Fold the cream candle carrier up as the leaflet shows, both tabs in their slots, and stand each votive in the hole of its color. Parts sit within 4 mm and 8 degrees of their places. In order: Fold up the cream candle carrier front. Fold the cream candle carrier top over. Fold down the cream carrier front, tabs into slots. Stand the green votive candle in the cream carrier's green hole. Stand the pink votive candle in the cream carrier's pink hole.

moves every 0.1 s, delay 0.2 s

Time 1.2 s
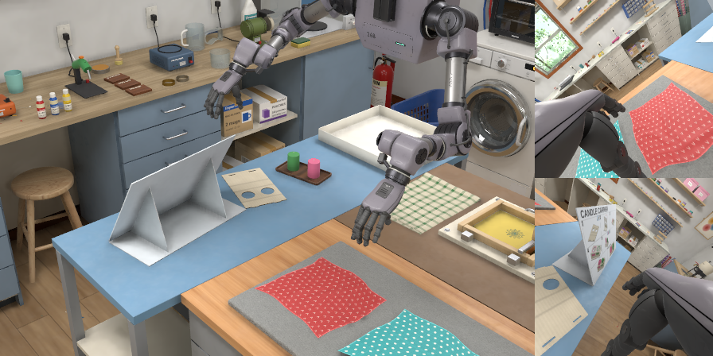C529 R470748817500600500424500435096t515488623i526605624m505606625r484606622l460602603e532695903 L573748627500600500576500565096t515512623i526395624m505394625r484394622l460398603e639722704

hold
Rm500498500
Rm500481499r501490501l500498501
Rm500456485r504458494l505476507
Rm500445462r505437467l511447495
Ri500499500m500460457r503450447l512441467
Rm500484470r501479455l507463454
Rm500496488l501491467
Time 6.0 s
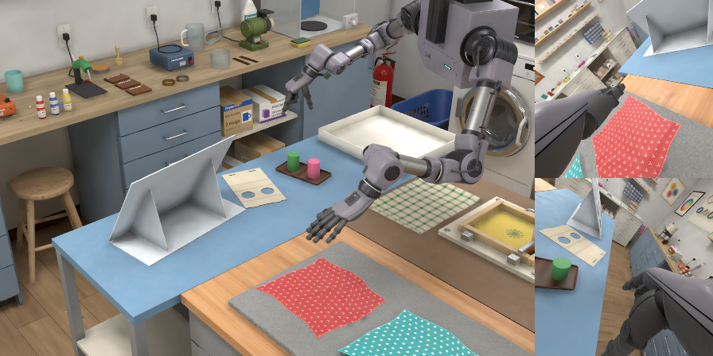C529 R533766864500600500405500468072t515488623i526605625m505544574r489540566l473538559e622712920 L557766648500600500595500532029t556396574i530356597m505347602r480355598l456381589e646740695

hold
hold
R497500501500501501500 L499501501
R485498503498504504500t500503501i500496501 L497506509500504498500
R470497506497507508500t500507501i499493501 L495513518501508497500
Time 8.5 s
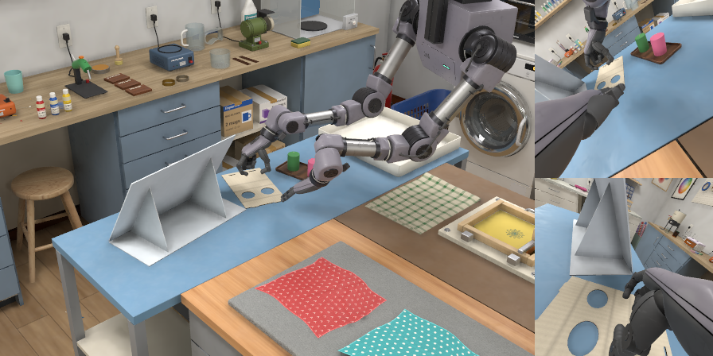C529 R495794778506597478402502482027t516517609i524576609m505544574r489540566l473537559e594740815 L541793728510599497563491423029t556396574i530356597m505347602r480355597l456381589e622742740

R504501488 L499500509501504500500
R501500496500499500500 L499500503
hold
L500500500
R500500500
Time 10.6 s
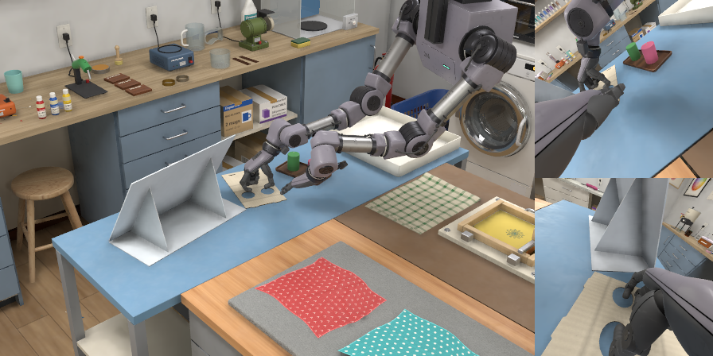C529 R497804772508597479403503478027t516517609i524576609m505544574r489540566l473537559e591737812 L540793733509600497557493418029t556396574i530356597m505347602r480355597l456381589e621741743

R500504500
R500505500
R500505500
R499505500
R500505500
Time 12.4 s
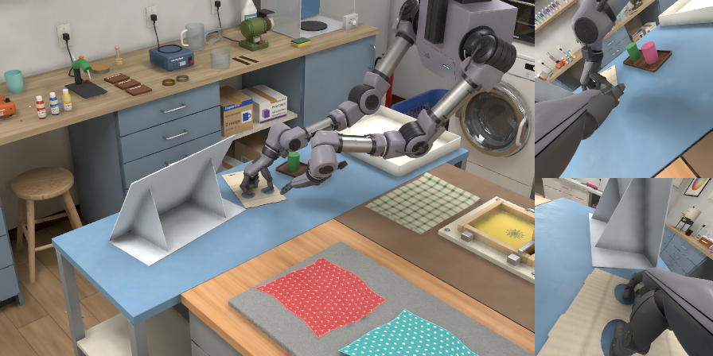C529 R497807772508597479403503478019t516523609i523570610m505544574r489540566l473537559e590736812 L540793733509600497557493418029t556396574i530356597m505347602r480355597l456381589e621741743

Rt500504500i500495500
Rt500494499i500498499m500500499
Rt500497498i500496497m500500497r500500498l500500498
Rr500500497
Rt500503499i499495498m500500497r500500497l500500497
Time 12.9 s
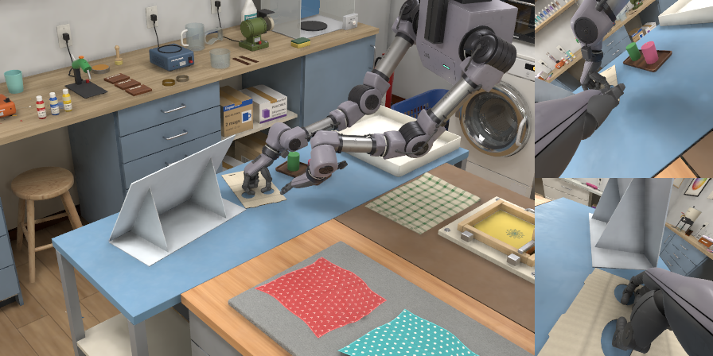C529 R497807772508597479403504478012t516526609i522563610m505544574r489540566l473537559e590736812 L540793733509600497557493418029t556396574i530356597m505347602r480355597l456381589e621741743

Rt500504499m500500497r500500497
Rt500505499i499495499m500500497r500500497l500500498
Rt500505498i499492497m500500497r500500497l500500498
R500500501m500500497r500500497l500500498
R500499501t501505498m500500497r500501497l500501498
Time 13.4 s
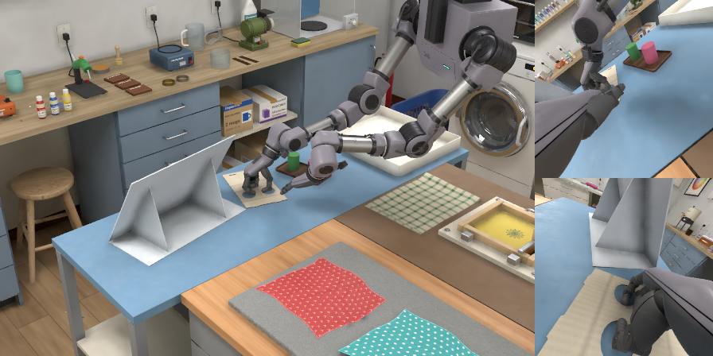C529 R497807772508597479403503478012t515526608i522562609m505544569r489540561l473537556e590736812 L540793733509600497557493418029t556396574i530356597m505347602r480355597l456381589e621741743

R500498500499499500500
R501498499499497500500m500500497r500501498l500501498
R501499500500495500500
R502500500500492500500
R502499500500489500500m500501499r500501499l500501499
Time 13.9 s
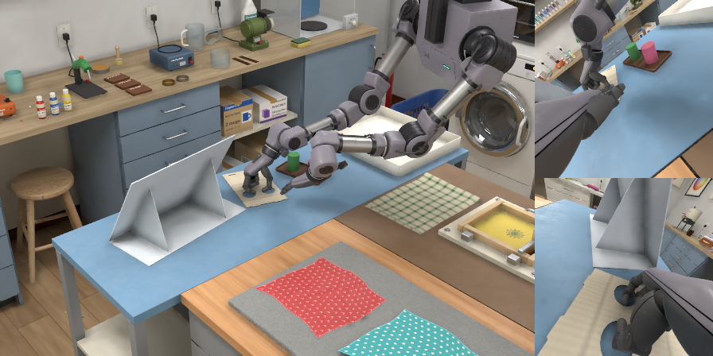C529 R497806772509597479403503475012t515526609i522561610m505544564r488542557l473539553e590736813 L540793733509600497557493418029t556396574i530356597m505347602r480355597l456381589e621741743

R503499499500487500500
R503500500500486500500
R503500501500485500500
R503500501500485500500
R503499501500485500500
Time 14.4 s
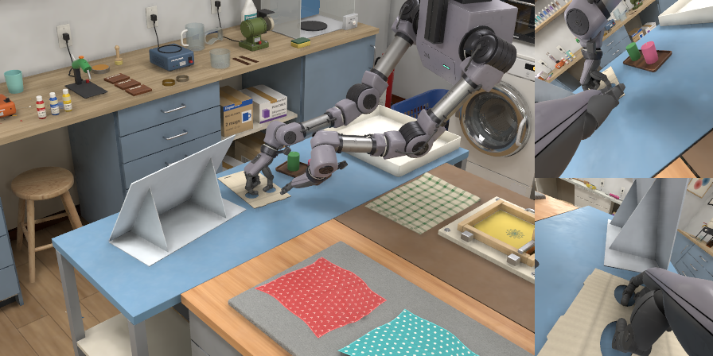C529 R499806772513597481411503455012t516526609i522561610m505545563r488543556l472540551e587735815 L540793733509600497557493418029t556396574i530356597m505347602r480355597l456381589e621741743

R503500502500486500500
R501500502499489500500
R500499501499492500500
R501500501500494500500
R501500501500496500500
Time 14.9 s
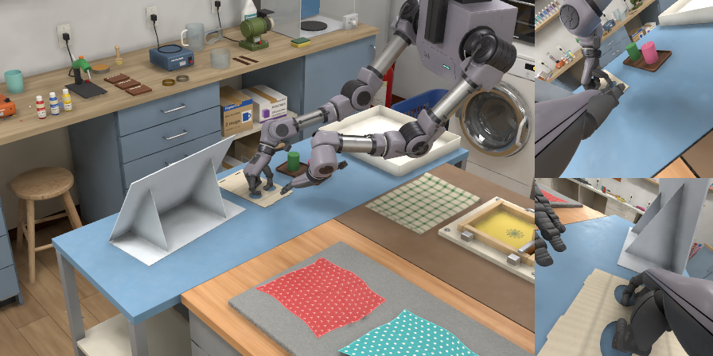C529 R500806773517597484424503435012t516526609i522561610m505545563r488543556l472540551e582732818 L540793733509600497557493418029t556396574i530356597m505347602r480355597l456381589e621741743

hold
hold
hold
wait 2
R500499500t501507497i499491496l500501499 L500511500
R500498500t501509496i499489494 L500522500
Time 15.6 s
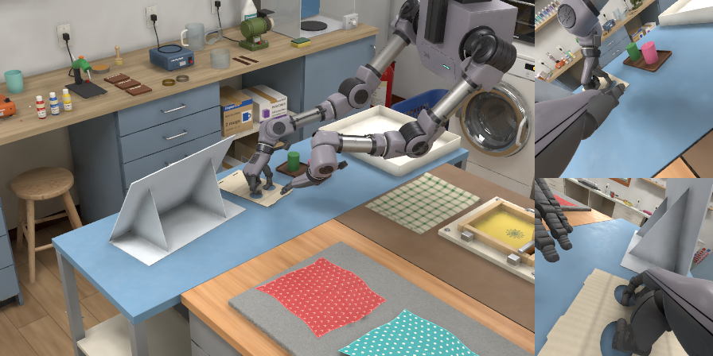C529 R500806773517597485427503432012t515526609i522561610m505545563r488543556l472540551e581732818 L540793733509600497557493418029t556396574i530356597m505347602r480355597l456381589e621741743

R500494500 L499528501
R500490500 L496527503
R500489500 L493520505
R500491500 L490512507
R501495500 L487504510
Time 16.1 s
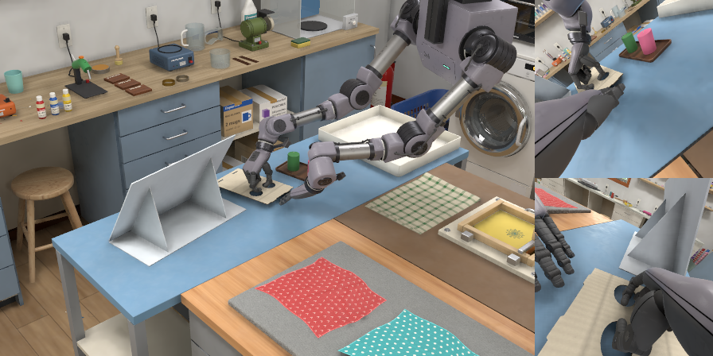C529 R500802773517597485427502432012t515526609i522561610m505545563r488543556l472541550e583733818 L539805734509600497557492418029t556396574i530356597m505347602r480355597l456381589e619739741

L485501512
R500501500 L485500512
R499503500 L487500510
R499506500 L492500506
R501510500t501508496i499491495
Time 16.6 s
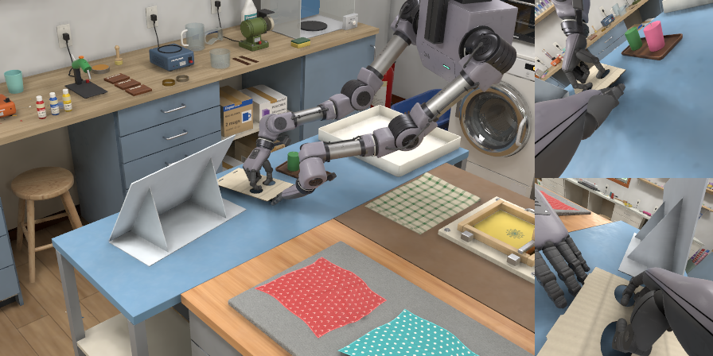C529 R500802773517597485427502432012t515526609i522561610m505545563r488543556l472541550e583734818 L531806740509600497557493419029t556396574i530356597m505347602r480356598l456381589e611733742

R502511500 L499499501
R501511500t502509496i499489495
R501511500
R502510500
R503510500 L499496501
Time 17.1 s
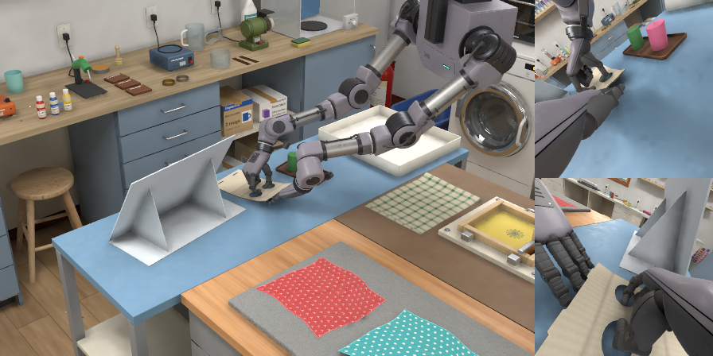C529 R500805773517597485427502432012t515526608i522562610m505545563r488543556l472541550e581732818 L531806740509600497558492419029t556396574i530356597m505347603r480357600l456381589e610732742

R503510500 L499493501m500499499
R503509500 L498491502r500497496
L496490503m500498497
L495490504r500496494
L494490504m500497496r499494493
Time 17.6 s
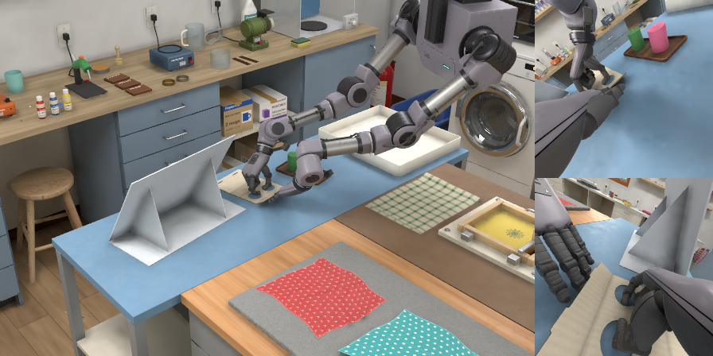C529 R499807773517597485427502432012t516526608i522562610m505545563r488543556l472541550e580731818 L530804741510599497558492419029t556396574i530356597m505349604r480359601l456381589e610732743

L493491505r499494493
L493493505r499494493
L493494505
L493495505
L492495506501500502500r499495494
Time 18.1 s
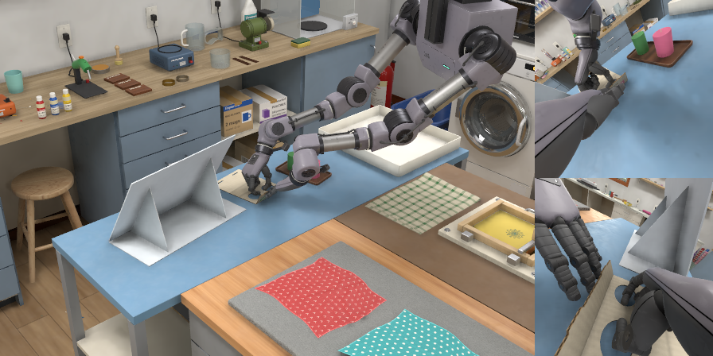C529 R499807773517597485427502432012t516526608i522562610m505545563r488543556l472541550e580731818 L527801743510599496557491419029t556396574i530356597m505348603r480357598l456380589e608730743

L492496506
L492497506m500496496r499494493
R504506500501499499500 L492498506m500495495r500495494
Lm500495494
Lm500494493
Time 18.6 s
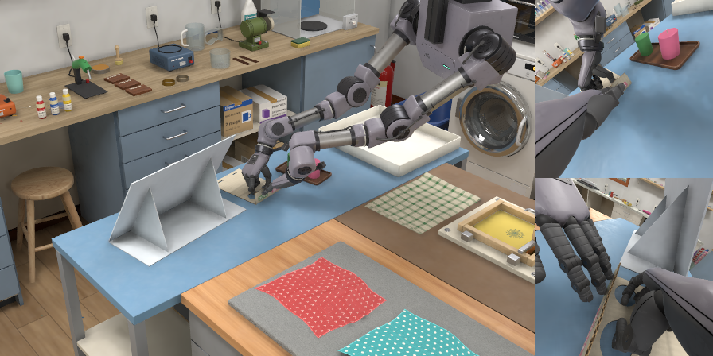C529 R499807773517597485427503432012t516526608i522562610m505545563r488543556l472541550e580730818 L524800745509600497557492419028t556396574i530356597m505349604r480354595l456380589e605726744

L504499498
L509497494m500494493r500500501
R505505500 L515496489m500496494r500503504
R505503500 L519496486r500504505
R504502500 L523497483m500500499
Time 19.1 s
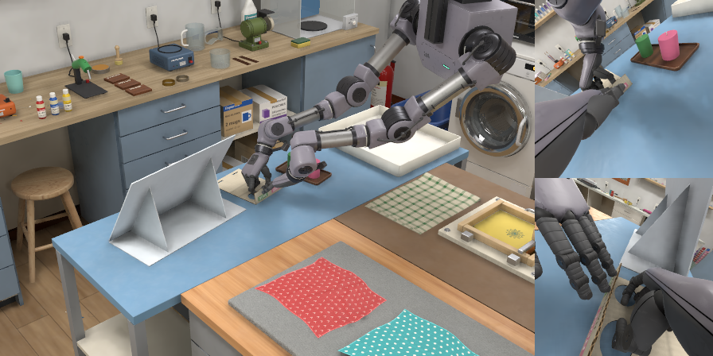C529 R499807773517597486427503432012t516526608i522562610m505545563r488543556l472541550e580730817 L526798743508600497558493418031t556396574i530356597m505344599r480352594l456380588e609730744

R503501501 L524498483m500501500
Ri499488493 L515499489m500501501
L506500496m500501500
Lm500501500
Lm500501500
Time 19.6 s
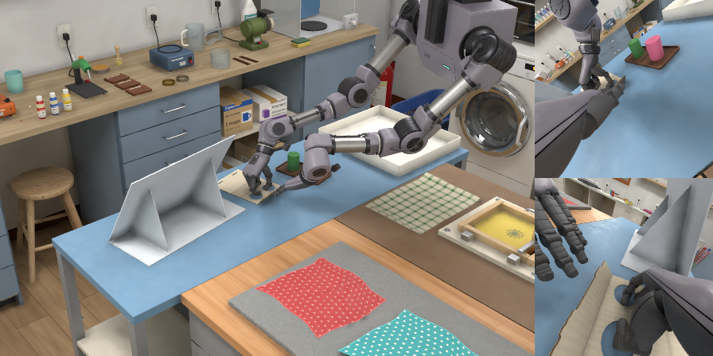C529 R500807773518597486427503432012t515526608i522561610m505545563r488543556l472541550e581731818 L535797737508600497558493419028t556396574i530356597m505349605r480355597l456380588e617738743

Rt501506498i499491495 Lm500497496
Rt501502499i500497498 Lm500495494
Rt500499500i500501500
hold
Rt500498500i500501500 Lm500501500
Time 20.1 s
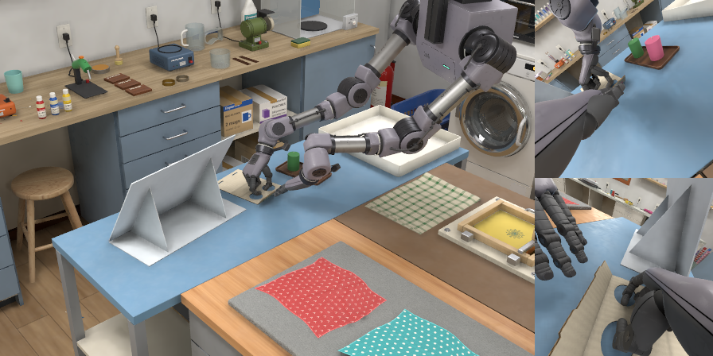C529 R500807773518597486427503432012t515526608i522562610m505545563r488543556l472541550e581731818 L535797737508600497558493419028t556396574i530356597m505349606r480355597l456380588e617738743

Rt500498500i500502500
Rt500497500i500504500 Lm500497496
Rt500493502i501510501m500499503r500499503l500499502 Lm500494493
Rt500490501i501515500m500500506r500498506l501498505
Rt500489500i501515499m500500506r500498506l501498506
R501501500t500491500i501511499m500500506r500499506l500498505
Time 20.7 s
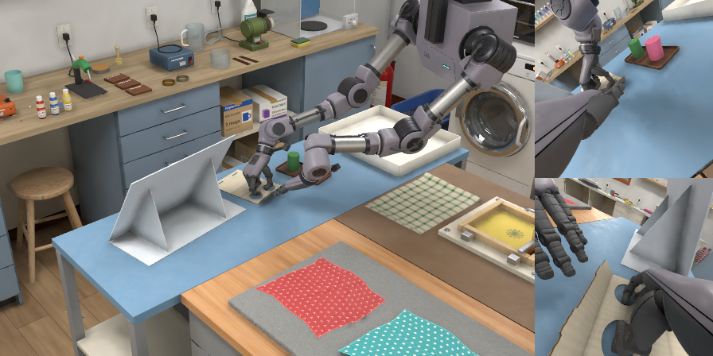C529 R500807773518597486427503432021t515521609i523568610m505544565r488542558l472540552e581731818 L535797737508600497558493419028t556396574i530356597m505350606r480355597l456380588e617737743

Rt501494500m500499505l500499504 Lm500501500
Rt500502499i500499500m500499504r500500503l500500503
Rt500508499i499492500m500500501r500500501l500500501 Lm500501500
Rt500513498i499488499m500500497r500500497l500500498 Lm500495493
Rt501512498i499488498r500500497
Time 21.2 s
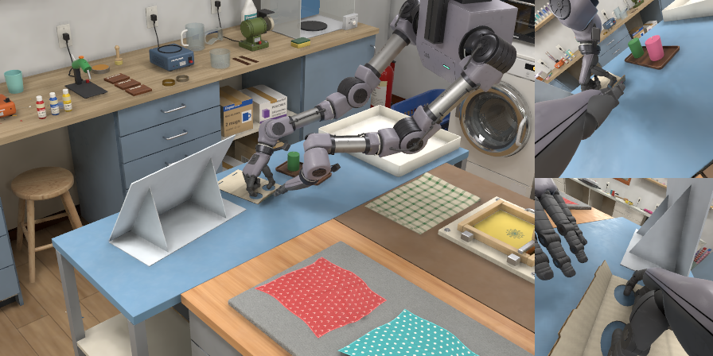C529 R500807773518597486427504432034t516513609i524580609m505543573r489540565l473538559e581731818 L535797737508600497558493419026t556396574i530356597m505353609r480355597l456380588e617738743

R500499500t500498500i500501501m500500502r500500502l500500501
R500496500
R500491500
R500485500
R500479500
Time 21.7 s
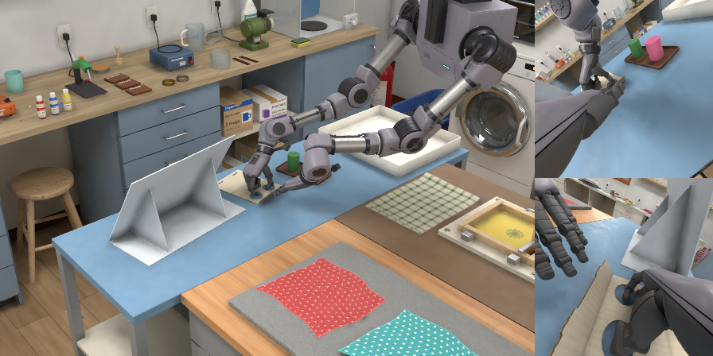C529 R501806773518597486427503432025t516519608i523574609m505544574r489540566l473538559e582732818 L535797737508600497558493419028t556396574i530356597m505350606r480355597l456380588e617738743

R500473500
R500469499500499500500 L501500499500499500500m500501500
R498467495500495503500 L511502491501494499500m500497496
R497468490501489505500 L523505482503489498500
R501466487502483507500 L538505475504484497500
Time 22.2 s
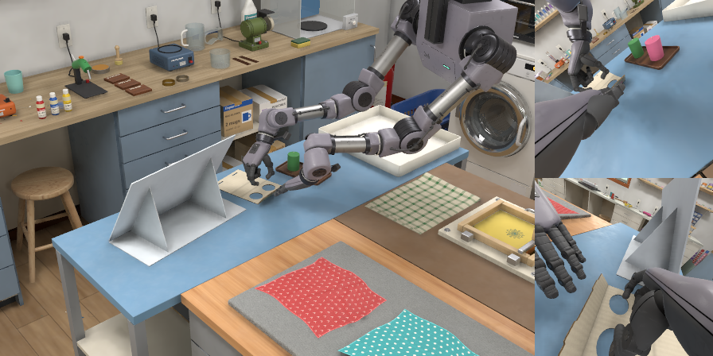C529 R500793773517598486428503431027t515518608i523575610m505544574r489540566l473538559e585735818 L535797737508600498559493419027t556396574i530356597m505352608r480355597l456380588e619739743

R505464486503478508500 L546502472504481497500
R511469488504476508500 L553498474503481497500
R517478490504475506500 L554494478503483497500
R524488494504475504500 L555489483503485497500
R528497497504475502500 L555485488503487497500
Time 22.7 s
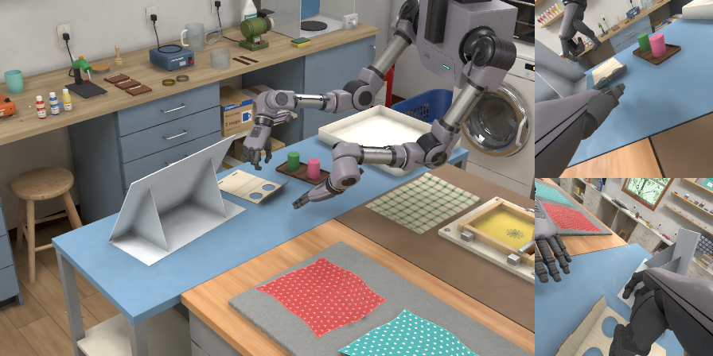C529 R503776767507600495457499410027t515517608i523575610m505544574r489540566l473538559e585732813 L558797724512599507580495440028t556396574i530356597m505350607r480355597l456380588e644753739

R535507499505474499500 L557480494503488497500
R539514501504475498500 L554478499503490497500
R537518503503478497500 L547478503502493498500
R533518504503482496500 L538481505502495498500
R526515504502486496500 L529484505502497498500
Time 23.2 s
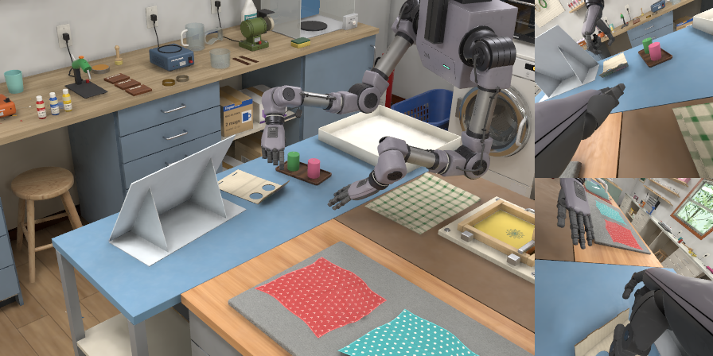C529 R520778766505600505501505400027t515517608i523575610m505544574r489540566l473538559e591735810 L586788720513598514591494459028t556396574i530356597m505350607r480355597l456380588e673757735

R520511503501491496500 L520488504502498498500
R510506502 L509494503501499499500
R503502501500498499500 L503498501
R500500500
hold
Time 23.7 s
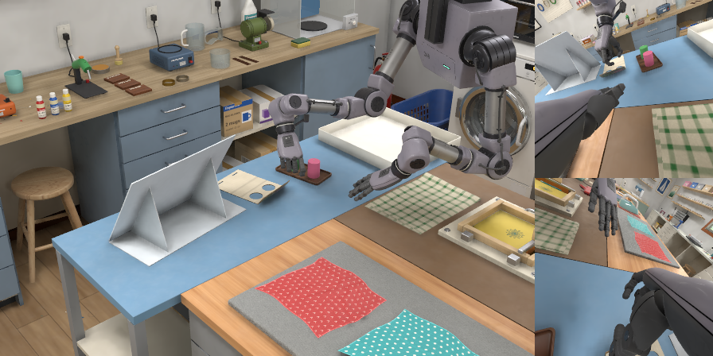C529 R530784768509599508519507402027t515517608i523575610m505544574r489540566l473538559e594737810 L597781723514598517592493463028t556396574i530356597m505350607r480355597l456380588e682756734

B500500499
B502502493
B506505480
B510508465
B514511451
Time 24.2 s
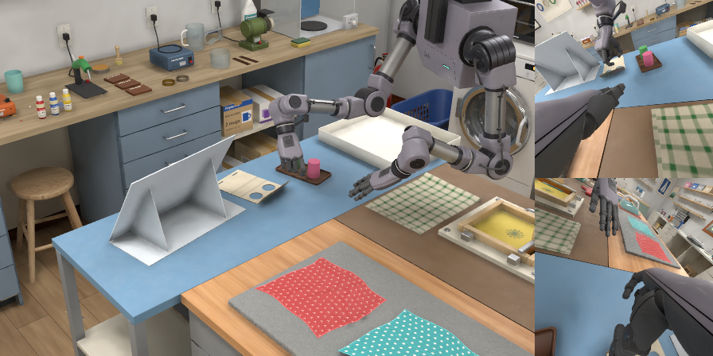C529 R530784769509599508519506402027t515517608i523575610m505544574r489540566l473538559e594737810 L596781723515597517592493461028t556396574i530356597m505350607r480355597l456380588e680756732

B517514441
B520516432
B522517426
B523517424
B522517425
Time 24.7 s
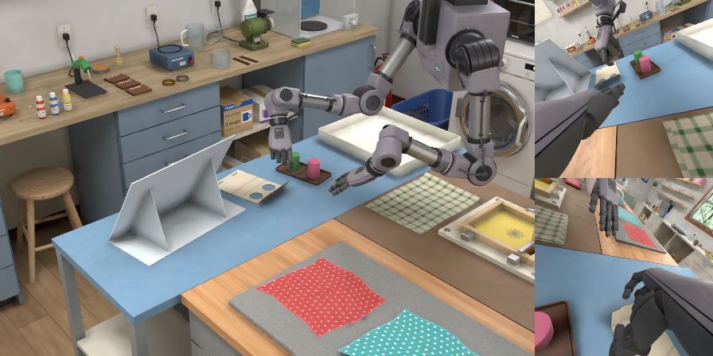C529 R521783788510599506498506400027t515517608i523575610m505544574r489540566l473538559e592737816 L576781729518597513582492443028t556396574i530356597m505350607r480355597l456380588e659756720

B521517428
B520515433
B517513444
B512510457
B508507470
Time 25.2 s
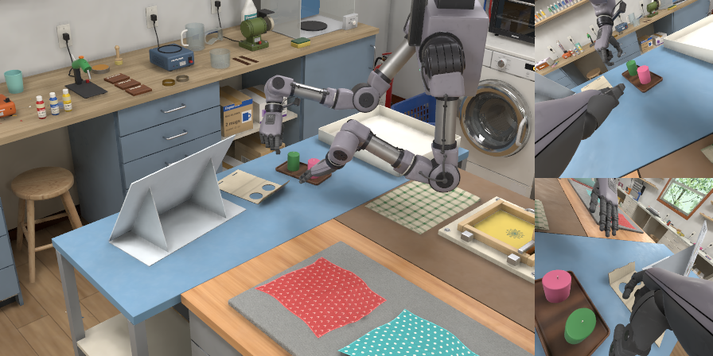C529 R514783814511599503472506404027t515517608i523575610m505544574r489540566l473538559e590737822 L553781742521597508565492424028t556396574i530356597m505350607r480355597l456380588e631756713

B504504484
hold
hold
hold
hold
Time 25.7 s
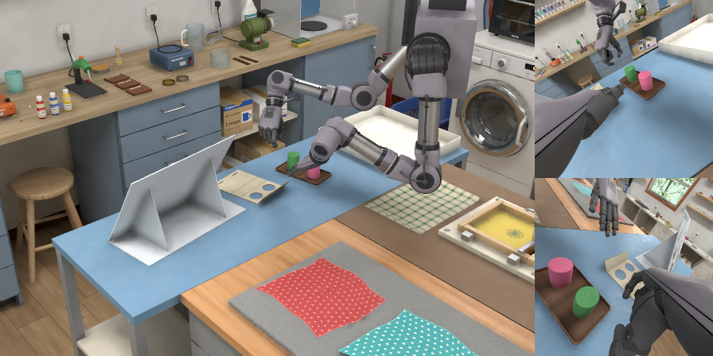C529 R514783821512599502465506406027t515517608i523575610m505544574r489540566l473538559e590737823 L547781747521597507559493419028t556396574i530356597m505350607r480355597l456380588e625756712

hold
hold
Rt505503502i500504502m500500502
Rt528519504i502522507m500501518r500499508l500500502
Rt546540495i504542504m500533547r500509534l500500516
Rt544558479i506557487m500587540r496552552l495526541
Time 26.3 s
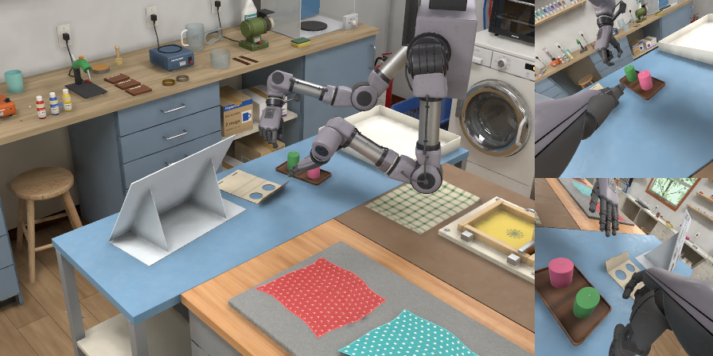C529 R514783821512599502465506406027t519519609i524578611m505543576r489540567l473538559e590737823 L547781747521597507559493420028t556396574i530356597m505350607r480355597l456380588e626756712

Rt517564466i504540484m500603505r492593528l486570533
Rt492549470m500573479r492591494l483582505
Ri501507493m500529480l488556483
Rt489509495i501505495m500508492r498516488
Rt495503499r499505495l499505495
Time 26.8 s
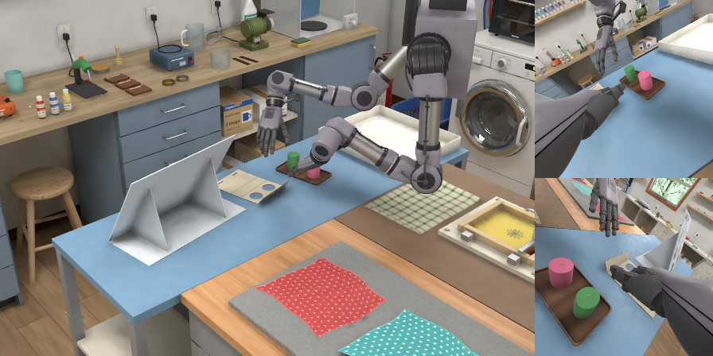C529 R514783821512599502465506406030t563599577i530639601m505649606r481635607l458612595e590737823 L547781747521597507559493419028t556396574i530356597m505350606r480355597l456380588e626756712

R499506499t498501499 L500504500
R497515497 L500511500
R496525494l500500499 L500519500
R494531493l500501498 L499525501
R494532493l500500499 L498528501
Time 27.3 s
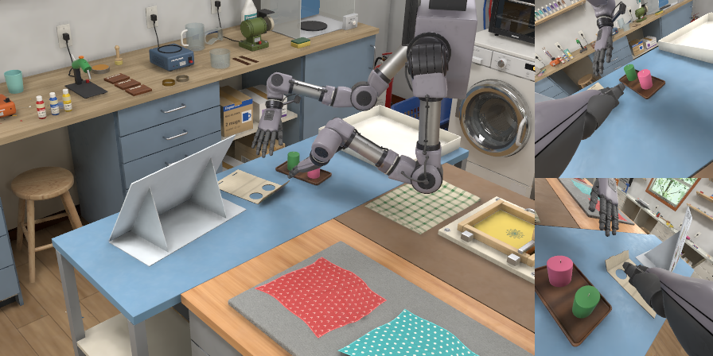C529 R513788821512599502465506406029t555604574i530643597m505653602r480644598l456622585e590736824 L547784747521597507559493420028t556396574i530356597m505350606r480355597l456380588e627756713

R495529494l500500501 L497528502
R496524495 L496528503500500501500
R497517497 L494527505
R498512499 L491523507
R500511500 L489517509
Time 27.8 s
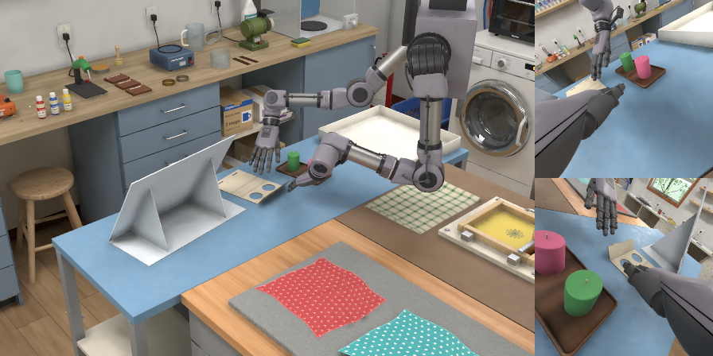C529 R511802817512599502465507406029t555604574i530643597m505653602r480644598l456623585e585733825 L546799748521597507559493419028t556396574i530356597m505350607r480355597l456380588e627756716

R501512502 L489510508
R501513505 L491505507
R501510505m500500501 L490502507m500497495
R502507503501501499500m500499502 L488501509m500496495
R502505501 L488497509m500497495
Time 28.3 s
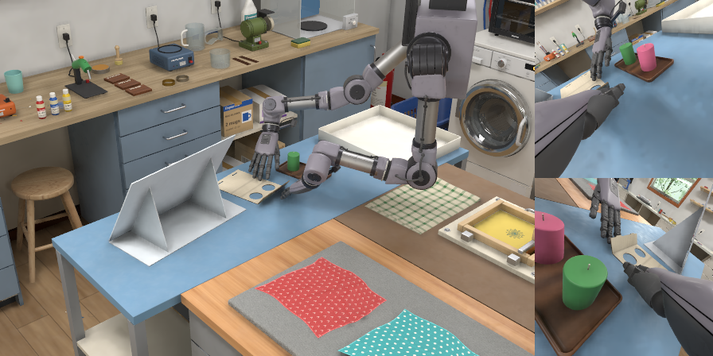C529 R511808818511599501466505406031t555604574i530643597m505657597r480647595l456622586e584732827 L541806752521598507559493419028t556396574i530356597m505349606r480355597l456380588e622757722

Rm500496506r500496505 L491490508m500497495
Rm500495507 L493484507m500500499
Rr501495506 L493480506m500501500
Rm500494508r501495506 L492478507m500498497
Rm500493508r501494506 L491478509r500498497l500498498
